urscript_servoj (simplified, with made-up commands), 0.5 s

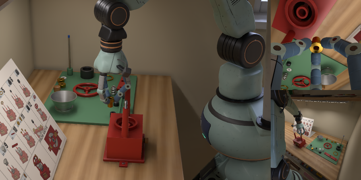R joints -31 15 104 -6 55 32, 388 236 164, 0 -1 -100, 100 3 0, 18, tips 0 -17 146, 16 9 146, -15 8 147. Torso joints 269. Base. Camera 312 1267 692, 0 -90 -44, -100 -3 4
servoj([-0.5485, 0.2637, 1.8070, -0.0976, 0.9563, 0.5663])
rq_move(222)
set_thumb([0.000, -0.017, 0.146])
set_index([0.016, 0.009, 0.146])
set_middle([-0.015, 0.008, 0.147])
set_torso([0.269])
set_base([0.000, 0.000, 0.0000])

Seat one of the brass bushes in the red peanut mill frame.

servoj([-0.6334, 0.2461, 1.9410, -0.1178, 0.8494, 0.6947])
rq_move(248)
set_thumb([0.000, -0.009, 0.143])
set_index([0.007, 0.003, 0.141])
set_middle([-0.005, 0.002, 0.141])
